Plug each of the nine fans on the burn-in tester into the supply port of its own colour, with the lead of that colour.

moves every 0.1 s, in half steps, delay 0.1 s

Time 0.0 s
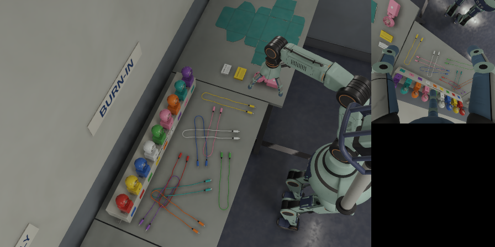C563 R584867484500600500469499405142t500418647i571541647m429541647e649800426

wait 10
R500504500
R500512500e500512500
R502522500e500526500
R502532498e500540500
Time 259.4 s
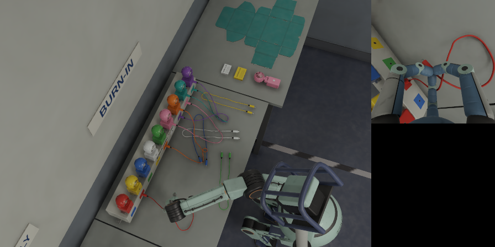C563 R470952366483592534501535406002t500492630i508502632m490503633e562884370

R469486487490468515500
R467486487492466517500
R467486489494466519500
R465486488494466519500
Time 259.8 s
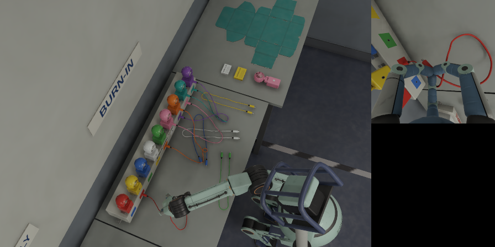C563 R463949363467591525518532407002t500492630i508502632m490503633e567880373

R463488486496468520500
R463490486498468520500
R463490488498468520500
R459488488500468522500
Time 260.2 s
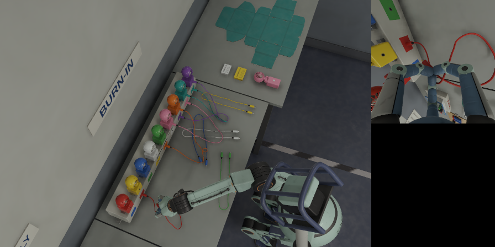C563 R454947360449585512536534413002t500492630i508502632m490503633e569877376

R457490488502470524500
R457492488502472524500
R457494490504472524500
R453496491505472527500
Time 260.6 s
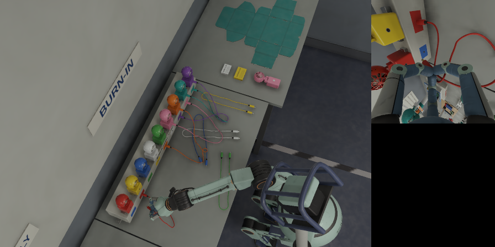C563 R444944357433575501547543423002t500492630i508502632m490503633e569878377

R452498493505474527500
R452500497506480523500
R457500504504488517500
R474502503503494510500
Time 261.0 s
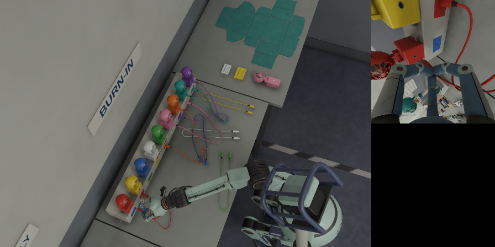C563 R433944356422563493550554432002t500492630i508502632m490503633e565881378

hold
hold
hold
hold
hold
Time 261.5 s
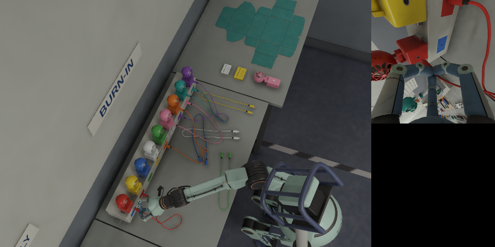C563 R433944357422562493549555433002t500492630i508502632m490503633e564881378

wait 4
R497496506498498502500
R495492510496496504500
R491494507498498504500
R490500499
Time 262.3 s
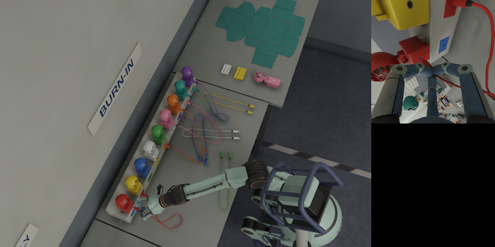C563 R431943358420560491549555432002t500492630i508502632m490503633e564881379

R488504495
R490504497
R492500501
R494498503
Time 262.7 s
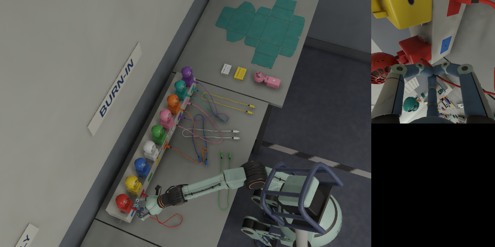C563 R430943358420560491549555432002t500492630i508503632m490503633e563883378

R493500505
R489500507
R487500507
R487500507
